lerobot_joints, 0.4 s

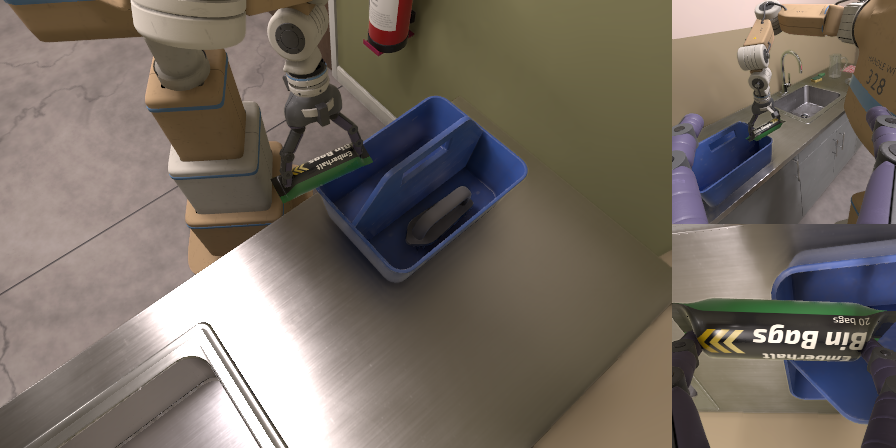R joints 104 44 -126 118 -75 -12 135, 337 -381 196, 7 -26 -96, 90 44 -5, 122, tips 0 -71 146, 0 68 147. L joints 45 45 -16 118 -61 40 159, 307 105 521, -17 -98 -7, -98 17 -6, 126, tips 0 75 146, 0 -74 147. Torso joints 745. Camera 358 -794 793, -1 44 -90, 100 -5 -3
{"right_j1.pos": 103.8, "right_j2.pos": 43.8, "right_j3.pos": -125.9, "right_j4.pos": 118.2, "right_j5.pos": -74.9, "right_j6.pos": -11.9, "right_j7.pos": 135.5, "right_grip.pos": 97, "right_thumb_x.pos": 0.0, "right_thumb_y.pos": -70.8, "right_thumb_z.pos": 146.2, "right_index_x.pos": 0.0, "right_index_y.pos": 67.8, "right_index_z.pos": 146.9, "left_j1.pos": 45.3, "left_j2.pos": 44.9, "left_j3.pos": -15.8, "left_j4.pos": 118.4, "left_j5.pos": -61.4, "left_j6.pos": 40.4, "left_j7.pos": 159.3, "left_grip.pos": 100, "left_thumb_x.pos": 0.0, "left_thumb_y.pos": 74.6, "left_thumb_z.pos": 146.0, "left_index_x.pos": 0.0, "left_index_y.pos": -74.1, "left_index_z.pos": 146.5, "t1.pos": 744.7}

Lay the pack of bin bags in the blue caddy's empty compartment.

{"right_j1.pos": 97.0, "right_j2.pos": 29.5, "right_j3.pos": -124.6, "right_j4.pos": 98.9, "right_j5.pos": -68.6, "right_j6.pos": -13.4, "right_j7.pos": 125.0, "right_grip.pos": 85, "right_thumb_x.pos": 0.0, "right_thumb_y.pos": -42.3, "right_thumb_z.pos": 150.4, "right_index_x.pos": 0.0, "right_index_y.pos": 22.8, "right_index_z.pos": 147.7, "left_j1.pos": 45.5, "left_j2.pos": 44.9, "left_j3.pos": -15.6, "left_j4.pos": 118.6, "left_j5.pos": -61.4, "left_j6.pos": 40.4, "left_j7.pos": 159.7, "left_grip.pos": 100, "left_thumb_x.pos": 0.0, "left_thumb_y.pos": 74.6, "left_thumb_z.pos": 146.0, "left_index_x.pos": 0.0, "left_index_y.pos": -74.1, "left_index_z.pos": 146.5, "t1.pos": 743.0}
